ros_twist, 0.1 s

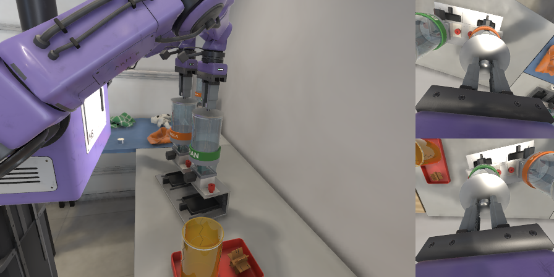R 422 134 390, 0 1 -100, -28 96 1, 23. L 371 311 389, 0 0 -100, -28 96 0, 24. Base. Camera 253 -525 538, 24 90 -36, 97 -23 8

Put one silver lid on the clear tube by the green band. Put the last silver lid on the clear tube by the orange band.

right_twist: {linear: {x: -0.004, y: 0.001, z: -0.002}, angular: {x: 0.00, y: 0.00, z: 0.00}}
right_gripper: {position: 0.048}
left_twist: {linear: {x: 0.002, y: -0.003, z: -0.003}, angular: {x: 0.01, y: -0.04, z: 0.00}}
left_gripper: {position: 0.048}
cmd_vel: {linear: {x: 0.000, y: 0.000}, angular: {z: 0.00}}
